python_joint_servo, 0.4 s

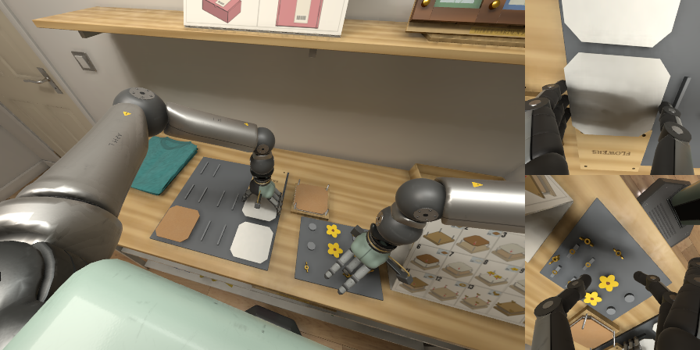R joints 103 38 -121 129 -66 -7 31, 389 -178 101, 1 -1 -100, -82 57 -1, 62, tips 0 -41 145, 23 102 130, 0 39 146, -23 103 129. L joints 91 30 -115 96 -65 -2 70, 522 160 45, 1 0 -100, -7 100 0, 126, tips 0 78 143, 23 -70 146, 0 -70 146, -23 -70 146. Torso joints 767. Base. Head 19 49. Camera 130 25 691, 62 21 -75, 32 -95 0
right.servo_j([1.795, 0.670, -2.109, 2.252, -1.157, -0.120, 0.550])
right.gripper.move(0.062)
right.move_thumb(0.000, -0.041, 0.145)
right.move_index(0.023, 0.102, 0.130)
right.move_middle(0.000, 0.039, 0.146)
right.move_ring(-0.023, 0.103, 0.129)
left.servo_j([1.588, 0.518, -2.005, 1.672, -1.138, -0.035, 1.217])
left.gripper.move(0.126)
left.move_thumb(0.000, 0.078, 0.143)
left.move_index(0.023, -0.070, 0.146)
left.move_middle(0.000, -0.070, 0.146)
left.move_ring(-0.023, -0.070, 0.146)
torso.move(0.767)
base.move(0.000, 0.000, 0.000)
head.move(0.329, 0.850)

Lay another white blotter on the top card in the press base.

right.servo_j([1.798, 0.672, -2.108, 2.252, -1.158, -0.116, 0.549])
right.gripper.move(0.063)
left.servo_j([1.653, 0.413, -1.970, 1.595, -1.196, 0.060, 1.256])
left.gripper.move(0.116)
left.move_thumb(0.000, 0.073, 0.146)
left.move_index(0.023, -0.067, 0.147)
left.move_middle(0.000, -0.068, 0.147)
left.move_ring(-0.023, -0.067, 0.147)
torso.move(0.765)
